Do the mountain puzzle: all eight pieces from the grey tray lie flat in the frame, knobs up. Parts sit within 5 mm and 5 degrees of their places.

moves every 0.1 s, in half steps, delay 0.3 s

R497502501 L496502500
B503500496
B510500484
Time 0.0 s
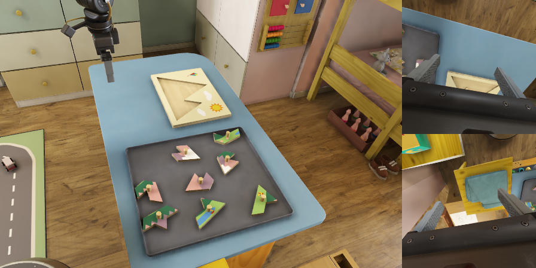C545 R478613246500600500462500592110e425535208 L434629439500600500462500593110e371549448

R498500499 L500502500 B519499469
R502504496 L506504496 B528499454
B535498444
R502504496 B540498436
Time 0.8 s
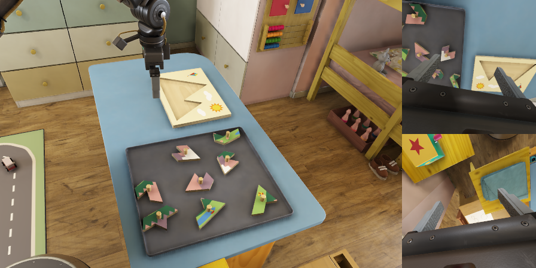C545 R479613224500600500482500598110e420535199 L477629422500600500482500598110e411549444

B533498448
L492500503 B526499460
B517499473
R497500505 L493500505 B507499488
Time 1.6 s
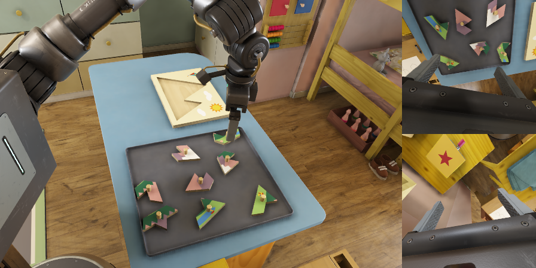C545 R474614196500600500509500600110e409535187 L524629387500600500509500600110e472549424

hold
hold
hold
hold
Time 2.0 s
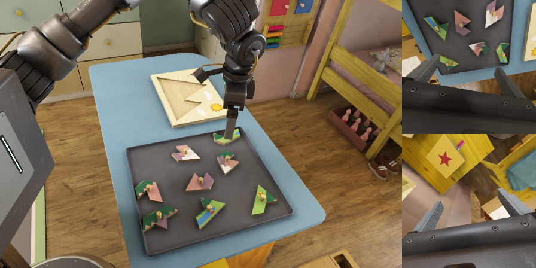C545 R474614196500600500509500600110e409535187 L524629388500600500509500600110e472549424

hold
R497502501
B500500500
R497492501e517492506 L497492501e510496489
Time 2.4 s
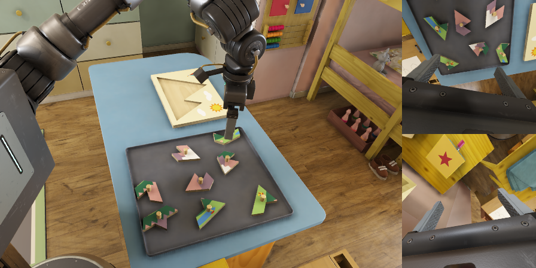C545 R474613196500600500509500600110e409535187 L524629388500600500509500600110e472549424

R497476501e517476506 L496478503e510480489
R497460501e517460506 L497460501e510464489
R496450503e516450508 L496450500e508456488
R496444503e515448510 L496446500e508454488
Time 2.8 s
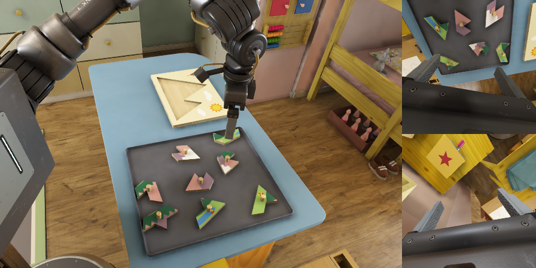C545 R474612196500600500509500600110e409534187 L524628388500600500509500600110e472549424

R496450503e516452508 L497450501e508456488
R497456501e518456504 L497458501e510460489
R497462501e518458504 L497462501e512462490
R497468501e520460501 L497470501e513466491
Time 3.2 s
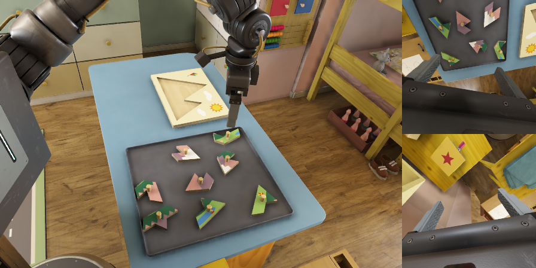C545 R474602196500600500509500600110e409525187 L524618388500600500509500600110e471540424

R497484501e520476501 L497484501e513480491
hold
hold
hold
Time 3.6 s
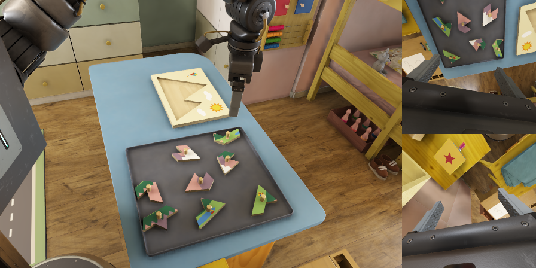C545 R474594196500600500509500600110e409516187 L524610388500600500509500600110e471531424

hold
L495500502
L496500500500500500460
L498502499500502500460
L504508497500504500460
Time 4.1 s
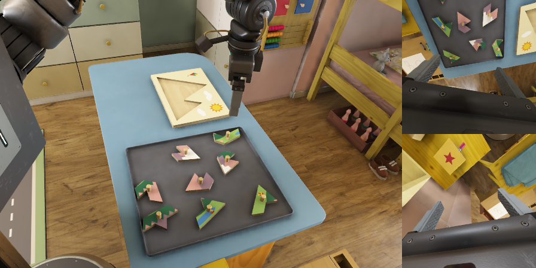C545 R474594196500600500509500600110e409515187 L524610388500600500509500600110e472530424

L511518492500506500465
L518532486500510500500
L522546482500512500500
L527556477500514500500
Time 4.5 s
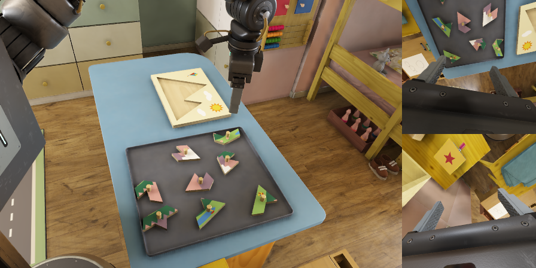C545 R474594196500600500509500600110e409515187 L525611387500600500511500599074e473531423

L529564477500516500500
L529564477498516499500
L528564478499516497500
L528564478499516497500
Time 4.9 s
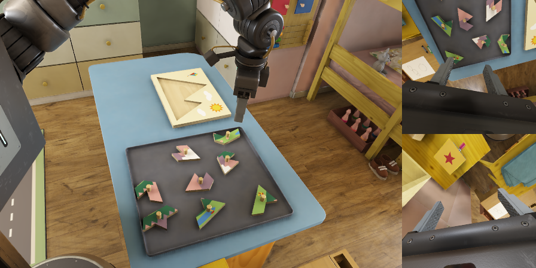C545 R474594196500600500509500600110e409515187 L529619384500600500518500598061e478535419

L528564478501516498500e541554458
L527564477500514500500
L528564476500514500500
L529564477498516499500e536562455
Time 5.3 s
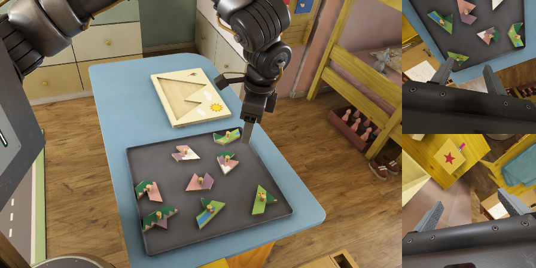C545 R474594196500600500509500600110e409515187 L536632379500600500529500596061e485543413

L528562478499516497500e534566454
L526564479501516498500
L527564477500516500500
L528562476500516500500e525568441
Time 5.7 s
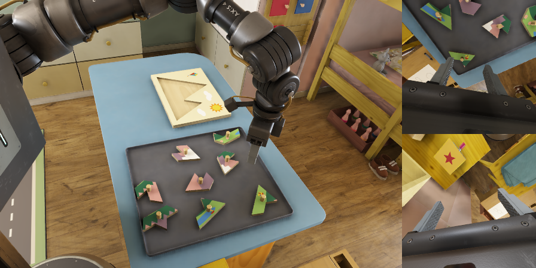C545 R474594196500600500509500600110e409515187 L542644374500600500539500592061e491553406

L527562477498514499500
L525560481499512497500
L518550486501510498500
L512538490501508498500e510550456
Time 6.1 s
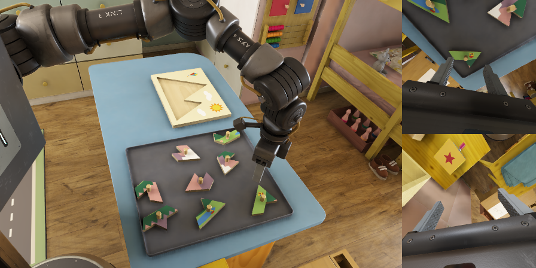C545 R474594196500600500509500600110e409515187 L549659368500600500551500586061e497568396

L503522495
L497512501
hold
L495502502
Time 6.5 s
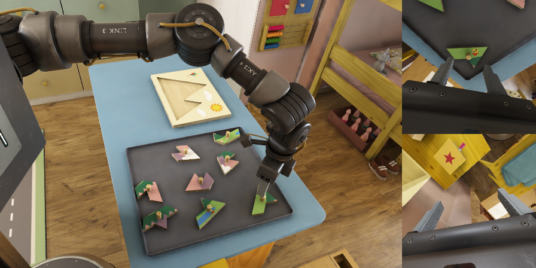C545 R474594196500600500509500600110e409516187 L553667365500600500556500583061e498574390

hold
hold
hold
hold
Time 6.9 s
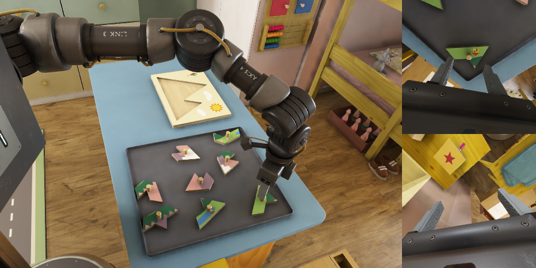C545 R474594196500600500509500600110e409516187 L554669365500600500556500583061e498576390

L491500505
hold
L492502503
hold
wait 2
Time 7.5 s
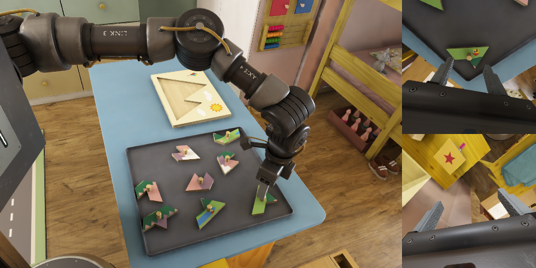C545 R474594196500600500509500600110e409516187 L553669365500600500556500583061e498575390

L495506502500500500471
L495514502
L496524503
L496528503
L496534503
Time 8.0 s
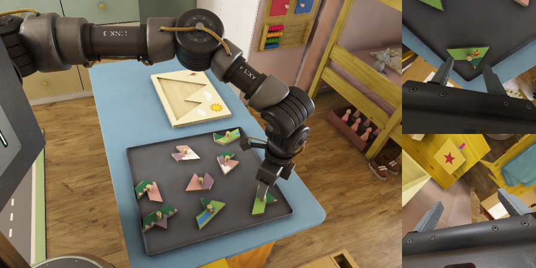C545 R474594196500600500509500600110e409516187 L553669365500600500556500583052e498576390

L496536503
L495538502
L496534500
L495526502
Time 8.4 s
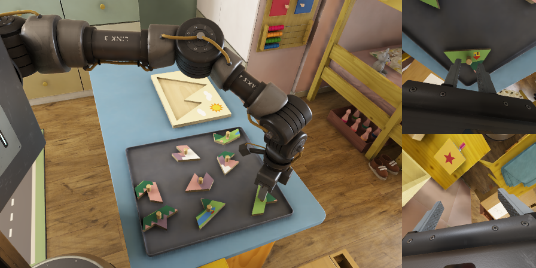C545 R474594196500600500509500600110e409516187 L553675365500600500556500583032e499580389

L495518502
hold
hold
hold
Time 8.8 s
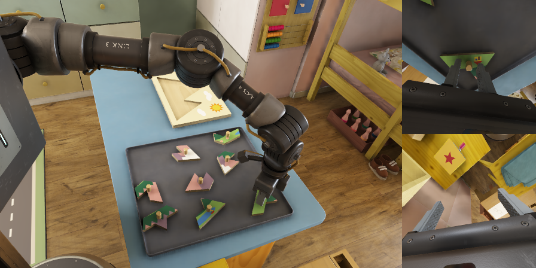C545 R474594196500600500509500600110e409516187 L553681365500600500556500583032e499585387

L495500502500500500468
hold
hold
hold
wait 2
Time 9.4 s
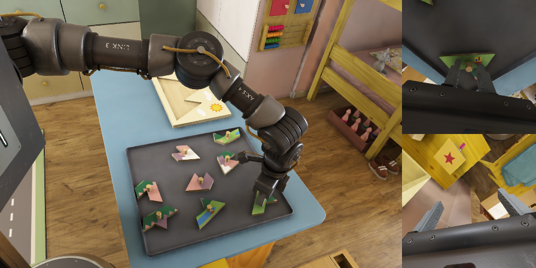C545 R474594196500600500509500600110e409516187 L554682365500600500557500583031e499586387

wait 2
L492494503
L492486503
L495468502
L494454504
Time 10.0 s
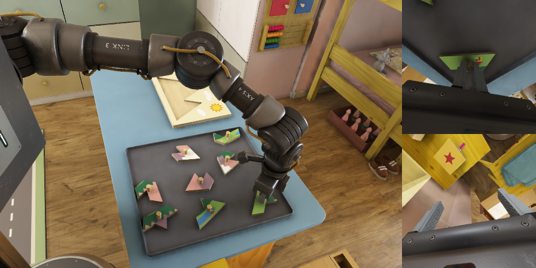C545 R474594196500600500509500600110e409516187 L554682365500600500557500583011e499586387

L488444510
L480446522500498500500
R496500503 L468454547500494500500
L455466569499490502500e484466577
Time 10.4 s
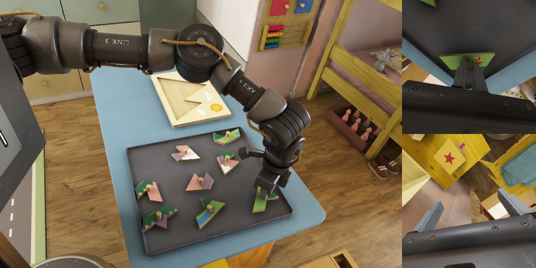C545 R474594196500600500509500600110e409516187 L554676366501600500556499583012e499581389

L445482589499488502500
L439492597499486502500
L434500601500486500500
L435502600500486500500
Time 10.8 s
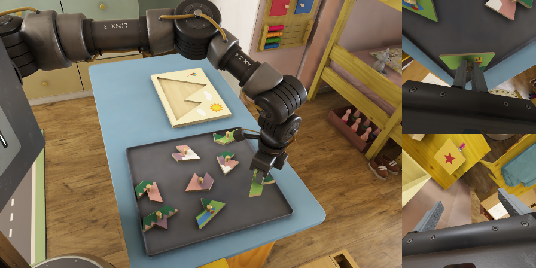C545 R474594196500600500509500600110e409516187 L548667373501600500553499585012e496573402

L437502601500486500500
L437500601500486500500e450498583
L437500601500486500500e446496578
L437502601499486502500
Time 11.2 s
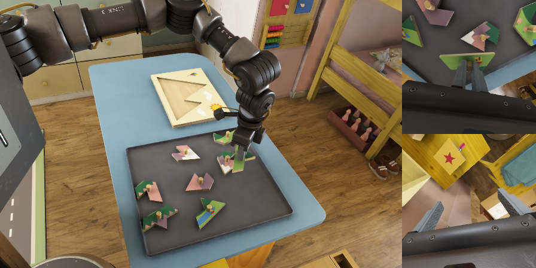C545 R474594196500600500509500600110e409516187 L536666393501600500545500589012e488570425

L437502601499486502500
L437502601500486500500
L437500601500486500500
L437502601500486500500
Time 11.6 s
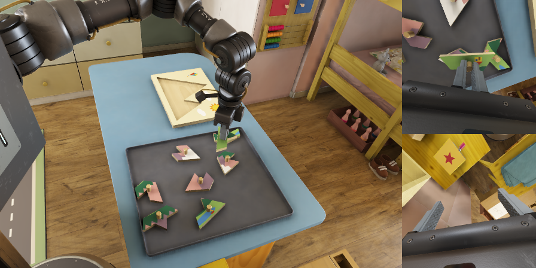C545 R474594196500600500509500600110e409515187 L523666416500600500535500594012e472570448

L437502601502486501500e433508550
L436502602502484501500e434506543
L437500601500484500500
L438500599500486500500
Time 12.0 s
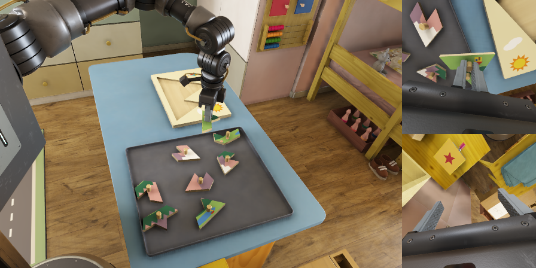C545 R474594196500600500509500600110e409515187 L512666434501600499527501596012e459572459

L437502601500486500500
L437502601502486501500
L437502601502486501500
L437500601502486501500
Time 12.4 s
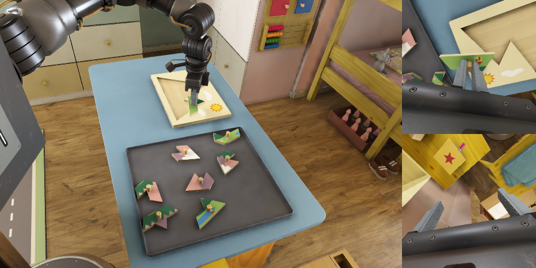C545 R474594196500600500509500600110e409515187 L500666454500600499516501599012e442575469

L437500601500486500500
L438502599500486500500
L438504599502486501500
L441504598502486501500
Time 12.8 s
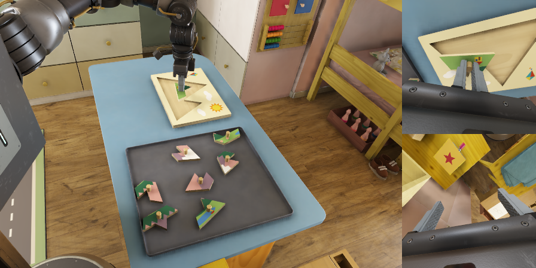C545 R474594196500600500509500600110e409515187 L487666474500600500507500600012e428579474

L448510583503488499500
L459518565503490499500
L475524541
L488526521500498500500
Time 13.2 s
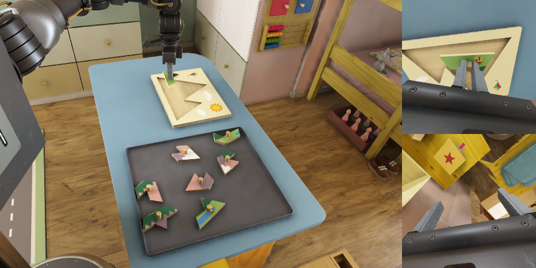C545 R474594196500600500509500600110e409515187 L475666494500600499497501600012e419583476

L495520506
L497512501
L498506499
hold
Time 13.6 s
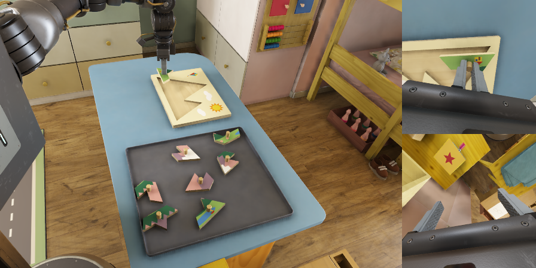C545 R474594196500600500509500600110e409515187 L470670504500600500492500600012e417584476

hold
hold
hold
hold
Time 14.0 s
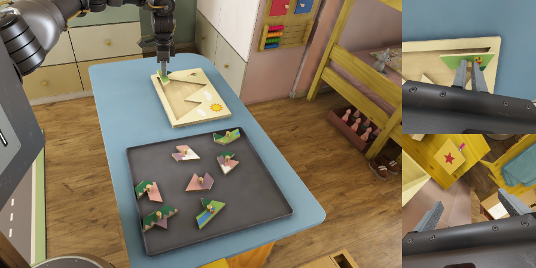C545 R474594196500600500509500600110e409515187 L470672504500600500492500600012e418584476

L499500497
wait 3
L498508499
L499516497
L497522496
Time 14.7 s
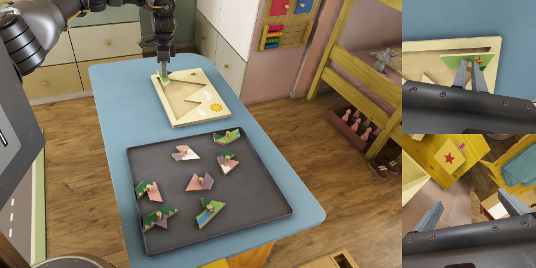C545 R474594196500600500509500600110e409515187 L470672504500600500492500600012e418584476

L496526498
L498522499
L497518501
L497512501
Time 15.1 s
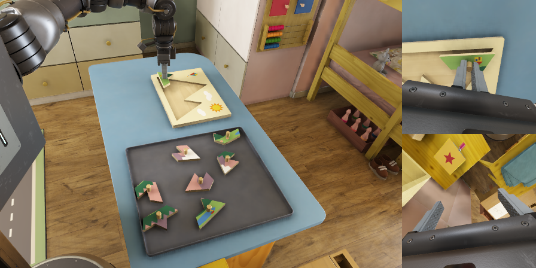C545 R474594196500600500509500600110e409515187 L470675503500600500492500600012e418584476

L498512499
L497512501
L495512502
L494508504
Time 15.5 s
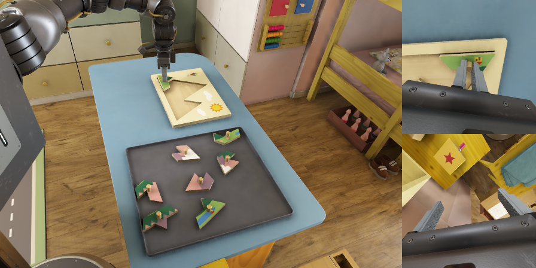C545 R474594196500600500509500600110e409515187 L470678503500600500492500600012e420584476

L495506502
L496504500
hold
hold
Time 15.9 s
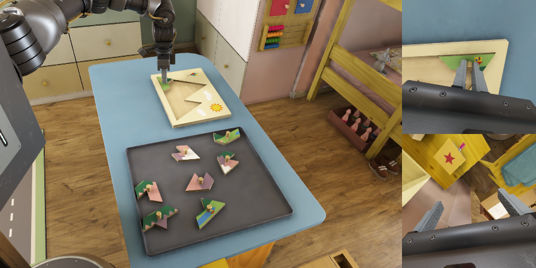C545 R474594196500600500509500600110e409515187 L470680504500600500492500600012e420584476

L497502501500498500520
hold
hold
hold
hold
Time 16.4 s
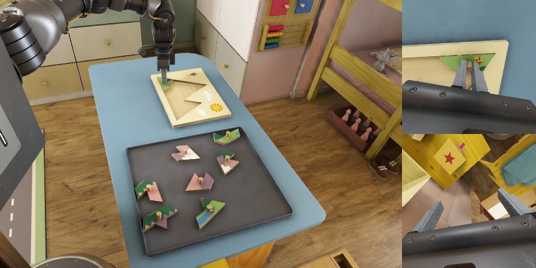C545 R474594196500600500509500600110e409515187 L470681504500600500492500600012e420585476

hold
L498496499
L498490499
L496480498
L496466498
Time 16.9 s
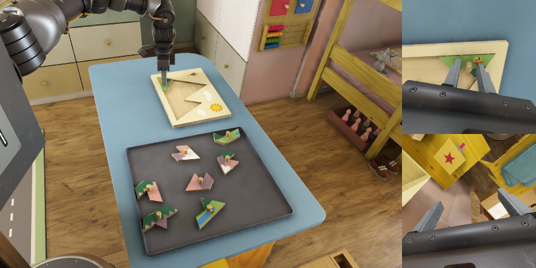C545 R474594196500600500509500600110e409515187 L470681504500600500491500600032e420585476

L501456489500502500500
L505454476500504500500
L513464451500506500500
L521480426500508500500
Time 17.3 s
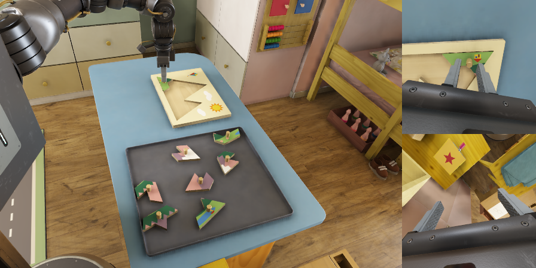C545 R474594196500600500509500600110e409515187 L470675504500600500492500600032e418584476

L525492403500510500500
L530500390500512500500
L532502384497512501500
L533502383497512501500
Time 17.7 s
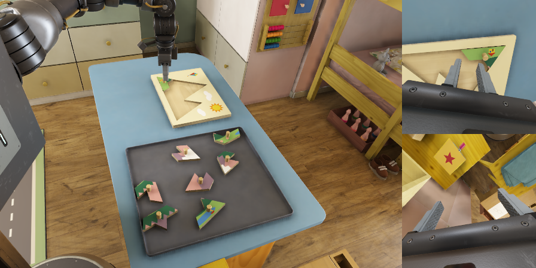C545 R474594196500600500509500600110e409515187 L473669492500600500496500600032e415584476

L533502383498512499500
L532502384498514499500
L532502384497514501500
L533502383499512502500
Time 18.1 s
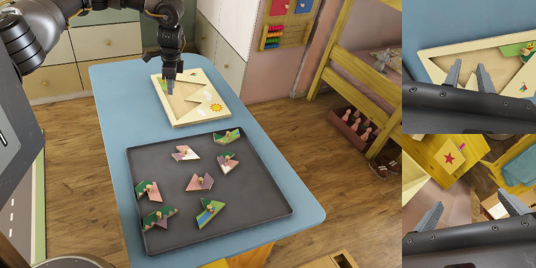C545 R474594196500600500509500600110e409515187 L480669469500600501505499600032e420583476

L533502383500512500500
L532502384498512499500
L532502386498512499500e601482454
L534500385498514499500
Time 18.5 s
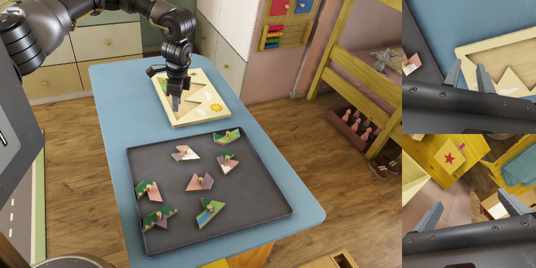C545 R474594196500600500509500600110e409515187 L487669446500600501514499599032e433580473

L533500387500514500500
L532502384499512502500
L532502384497512501500
L532502386498512499500e595492415
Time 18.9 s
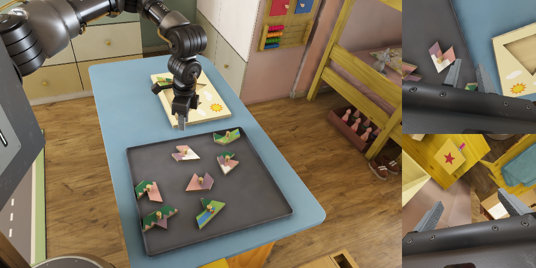C545 R474594196500600500509500600110e409515187 L494669422501600501523499597032e451577465

L532500386498514499500
L531500388500512500500
L532502384500512500500
L532502384500512500500
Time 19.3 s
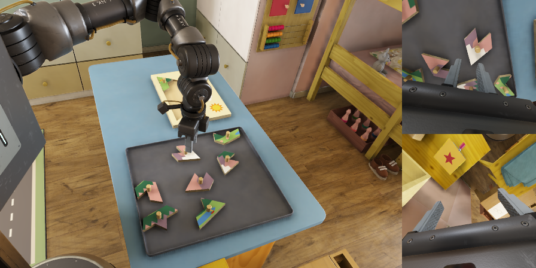C545 R474594196500600500509500600110e409515187 L501669399500600500531500595032e470576450

L532506386498514499500e562504388
L531514392498512499500
L527522404498510499500
L520526423500508500500
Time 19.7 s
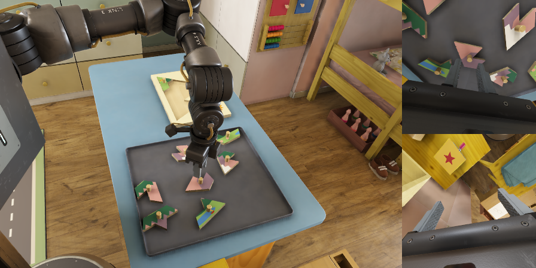C545 R474594196500600500509500600110e409515186 L508669375500600500539500592032e486576430

L514526449501506498500
L506518474
L501508494498502499500
hold
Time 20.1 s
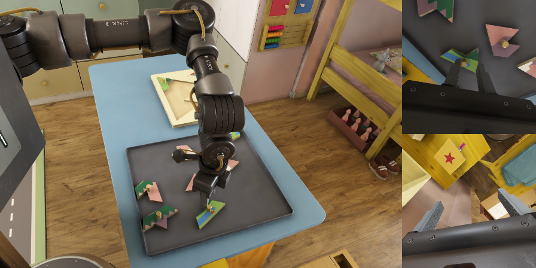C545 R474594196500600500509500600110e409516187 L514674356500600501546500589032e495579408

hold
L497502501
hold
hold
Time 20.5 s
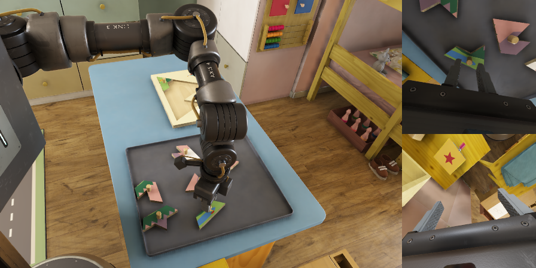C545 R474594196500600500509500600110e409516187 L514675355500600500547500588032e495580408

L499510502
L499520502
L498528504
L496530503
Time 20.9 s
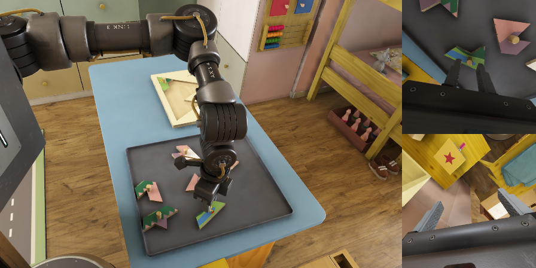C545 R474594196500600500509500600110e409516187 L514676355500600500547500588032e495581408

L497526501
L497518501
L497510501
hold
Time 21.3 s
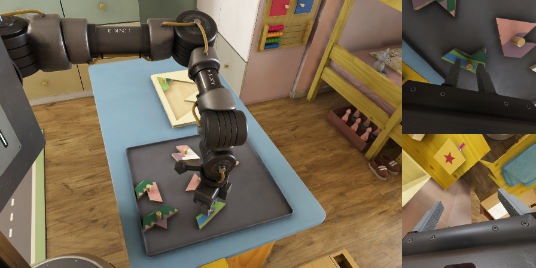C545 R474594196500600500509500600110e409516187 L514681355500600500547500588032e496584407

hold
L497500501500500500468
hold
hold
hold
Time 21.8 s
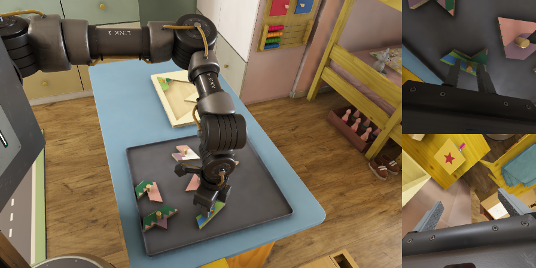C545 R474594196500600500509500600110e409516187 L514682355500600500547500588032e496585407

hold
hold
L499494502
L499486502
L497470501e504476496
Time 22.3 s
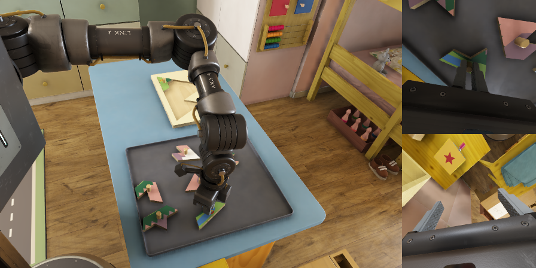C545 R474594196500600500509500600110e409516187 L514682355500600500547500588012e496585407

L496454503
L495444511500506500500
L489446523500512500500
L483454548500526500500
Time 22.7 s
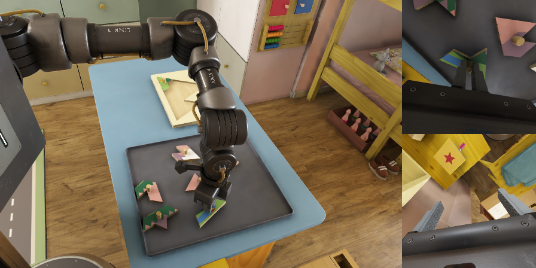C545 R474594196500600500509500600110e409516187 L514678355500600500547500588012e496583407

L480466573500538500500
L474482594500550500500
L470494606500556500500e458486584
L468500609502560501500e454490584
